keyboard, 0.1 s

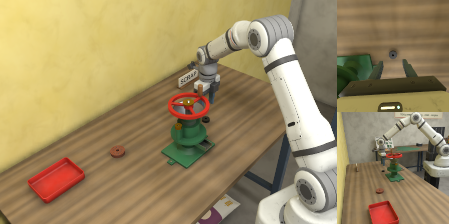R 129 800 1105, 1 100 -1, 68 0 74, 55. Base. Camera 1709, -2 60 80, 100 3 0

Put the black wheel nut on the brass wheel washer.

> f6
